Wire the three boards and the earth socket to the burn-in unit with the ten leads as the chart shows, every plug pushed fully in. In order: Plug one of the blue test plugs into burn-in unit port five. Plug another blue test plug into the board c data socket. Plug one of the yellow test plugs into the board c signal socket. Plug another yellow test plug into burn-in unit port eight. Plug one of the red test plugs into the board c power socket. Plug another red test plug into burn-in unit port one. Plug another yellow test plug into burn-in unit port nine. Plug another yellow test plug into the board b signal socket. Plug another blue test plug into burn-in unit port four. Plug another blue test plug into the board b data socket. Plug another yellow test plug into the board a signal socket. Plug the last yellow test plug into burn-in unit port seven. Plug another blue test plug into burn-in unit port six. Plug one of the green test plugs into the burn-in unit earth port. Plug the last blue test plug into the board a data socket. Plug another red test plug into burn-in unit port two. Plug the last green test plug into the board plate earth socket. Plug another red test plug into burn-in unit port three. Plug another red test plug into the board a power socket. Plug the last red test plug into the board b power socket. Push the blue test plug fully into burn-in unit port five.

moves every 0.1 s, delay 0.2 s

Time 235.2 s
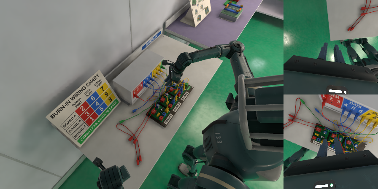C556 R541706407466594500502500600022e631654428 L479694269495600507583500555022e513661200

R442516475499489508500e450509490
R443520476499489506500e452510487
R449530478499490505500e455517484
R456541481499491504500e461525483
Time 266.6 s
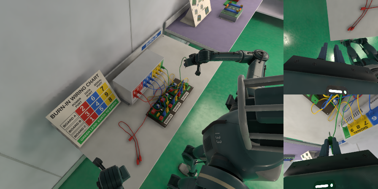C556 R585707451478580556407500463013e672661416 L479694269495600507583500555022e513662200

R512554489510490507500
R504552493506493504500
R498546498503496502500
R496533501
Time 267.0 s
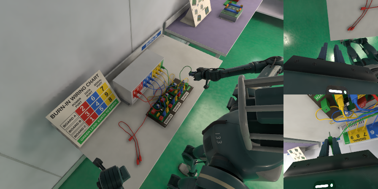C556 R596728447458564564416500445013e685660405 L479694269495600507583500555022e513662200

R497520502
R499509501500500500500
hold
hold
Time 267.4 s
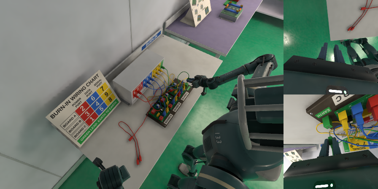C556 R595743447455562564418500442013e678662412 L479694269495600507583500555022e513662200

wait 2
R500500500
R501502499
R501504497
R501506498
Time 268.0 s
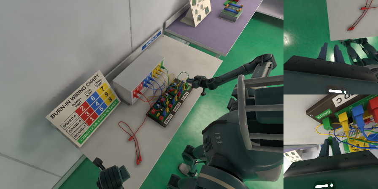C556 R595744446454562564418500442013e678662412 L479694269495600507583500555022e513662200

R500506499
R500505500
R500505500
R500505500
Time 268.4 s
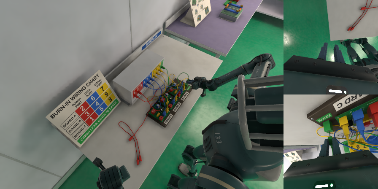C556 R595746446454562564418500442013e676663413 L479694269495600507583500555022e513662200

R500505500
R500506500
R500507500500500499500
R500508500
